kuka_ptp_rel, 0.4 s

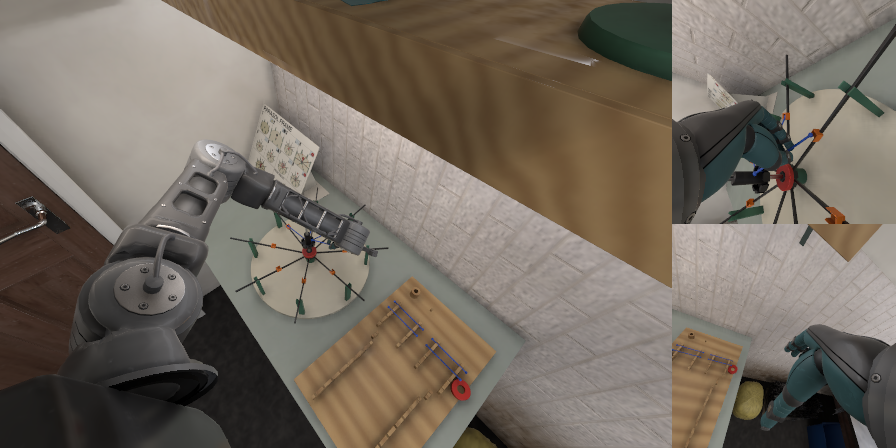R joints 111 36 -80 135 -99 99 -83, 362 -49 1300, 0 0 -100, 100 0 0, 96, tips 15 -12 123, 21 106 124, 4 106 125, -13 107 122. L joints 53 75 -91 100 36 -84 99, 381 549 896, -36 18 -92, -47 -88 1, 0, tips 16 -40 124, 24 -54 125, 7 -54 125, -10 -42 58. Torso joints 483. Base. Camera 190 70 1642, 25 58 -78, 92 -40 0

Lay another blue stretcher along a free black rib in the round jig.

L: PTP_REL {A1 -1.27, A2 0.99, A3 -0.01, A4 0.34, A5 -0.88, A6 3.93, A7 2.50}
